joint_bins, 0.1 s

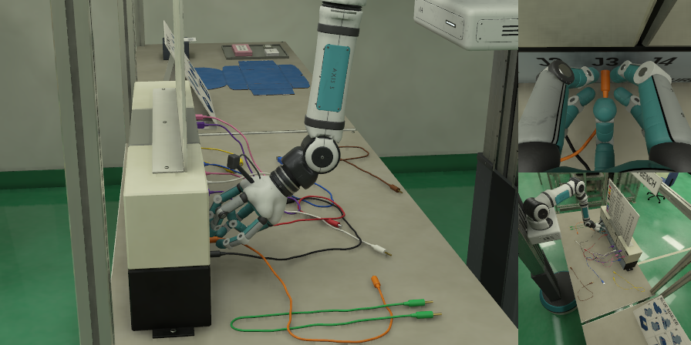R joints -32 79 92 -142 43 -43, 639 246 71, 77 -1 -64, -53 -58 -62, 28, tips 0 -25 147, 24 -8 146, 12 17 146, 13 -17 93, -20 -6 147. Torso joints 970. Base. Camera 747 1629 716, -12 -93 -35, -99 13 0

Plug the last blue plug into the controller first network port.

126 124 134 128 130 130 46 128 128 128 128 128 128 128 128 128 128 128 128 128 128 128 128 128 128 128
